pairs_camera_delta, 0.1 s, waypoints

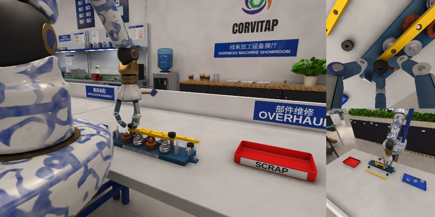R -121 56 726, 0 98 22, -33 21 -92, 30, tips 0 -23 147, 20 11 147, -20 12 146. Base. Camera 1111, 0 -98 -22

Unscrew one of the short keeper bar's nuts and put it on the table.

position x=+0 y=+0 z=+1 rotation rx=+0.0 ry=+0.7 rz=+0.2 grip=-10 thumb thumb_x=+0 thumb_y=+5 thumb_z=+0 index index_x=-5 index_y=-3 index_z=+0 middle middle_x=+4 middle_y=-2 middle_z=+0 | base forward=+0 left=+1 turn_left=+0.0
